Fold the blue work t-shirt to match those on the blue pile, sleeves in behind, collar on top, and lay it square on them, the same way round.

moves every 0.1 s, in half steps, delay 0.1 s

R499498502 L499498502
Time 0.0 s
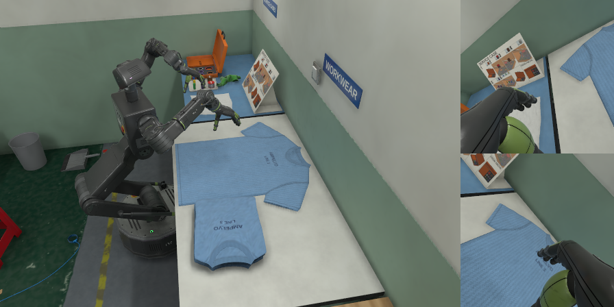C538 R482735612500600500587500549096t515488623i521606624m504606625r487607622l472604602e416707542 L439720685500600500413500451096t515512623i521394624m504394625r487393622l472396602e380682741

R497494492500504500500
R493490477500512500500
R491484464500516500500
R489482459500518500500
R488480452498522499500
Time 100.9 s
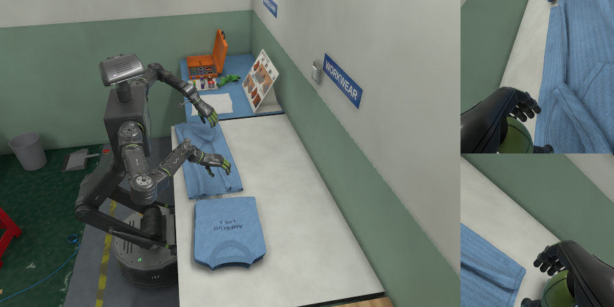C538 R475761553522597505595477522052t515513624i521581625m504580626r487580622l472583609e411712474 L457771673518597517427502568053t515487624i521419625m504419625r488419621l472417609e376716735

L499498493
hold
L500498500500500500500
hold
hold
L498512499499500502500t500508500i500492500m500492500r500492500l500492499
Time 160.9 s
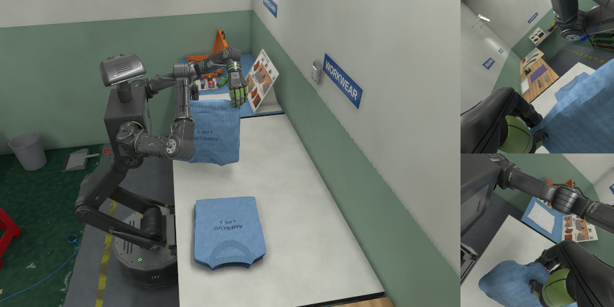C538 R441688579501600495498505600006t516542622i522564625m504562625r487560621l472561609e443686501 L494686580508596473491527596003t515467624i521450626m504449627r488453622l472451609e441684658

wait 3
B500497500
B500492500
B500485500
Rt504529484 B500479500
B501473500
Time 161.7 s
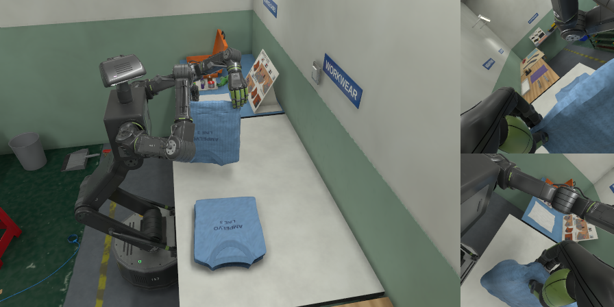C538 R442688574501600494498506600006t516542622i522564625m504562625r487560621l472561609e444687496 L495686575508596473491528596003t515467624i521450626m504449627r488453622l472451609e442684652

B501468500
B500463500
B500458500
B501454500
B501450500
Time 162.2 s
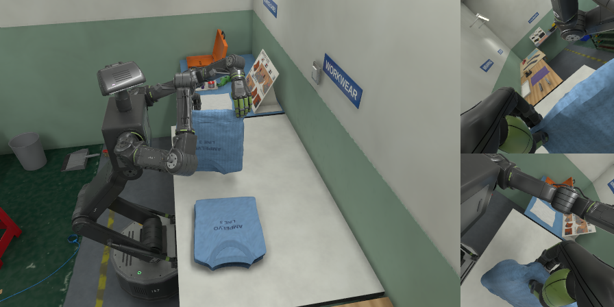C538 R446688553501600495498505600006t516542622i522564625m504562625r487560621l472561609e448687475 L499686554508596473491528596003t515467624i521450626m504449627r488453622l472451609e445684631

B501447500
B501444500
B501442500
B500440500
B501438501
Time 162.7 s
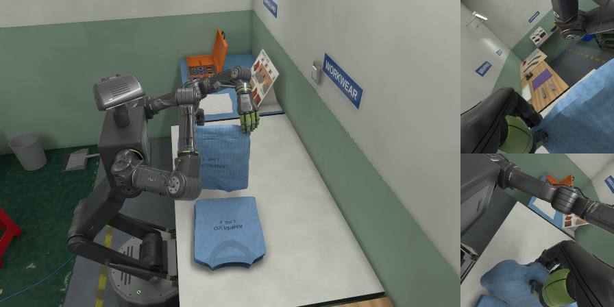C538 R451688522501600495498505600006t516542622i522564625m504562625r487560621l472561609e453687444 L504686523508596473491527596003t515467624i521450626m504449627r488453622l472451609e451684600

B501437501
B501439500
B500440499
B501440500
B501442501
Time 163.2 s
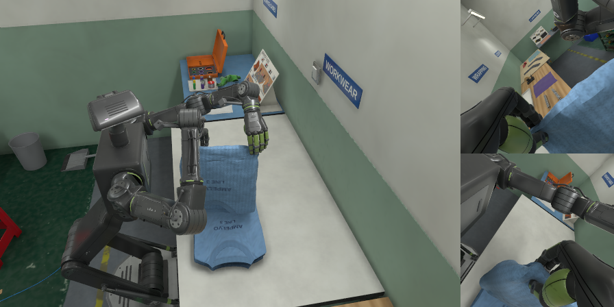C538 R457688488501600495498505600006t516542622i522564625m504562625r487560621l472561609e459686411 L510686490508596473491527596003t515467624i521450626m504449627r488453622l472451609e456684567

B501443500
B501447500
B501450500
B500454500
B500459500
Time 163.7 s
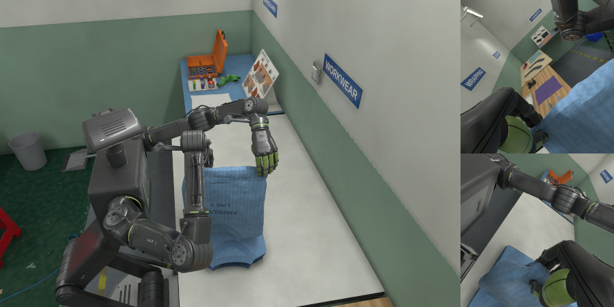C538 R462688460501600495498505600006t516542622i522564625m504562625r487560621l472561609e464686383 L515686461508596473491527596003t515467624i521450626m504449627r488452622l472451609e461684539

B501463500
B501468500
B500474500
B500480500
B500486500
